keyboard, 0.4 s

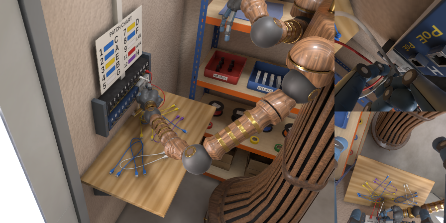R 384 662 1340, 13 97 -21, -71 -5 -70, 195, tips 0 -110 179, 109 0 179, 0 109 179, -109 0 179. L -59 1039 1353, -14 20 97, -99 -9 -13, 0, tips 0 -21 146, 13 -2 180, 0 25 104, -13 -3 179. Base. Camera 1254, 3 66 75, 100 -5 0

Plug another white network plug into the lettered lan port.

L> a2
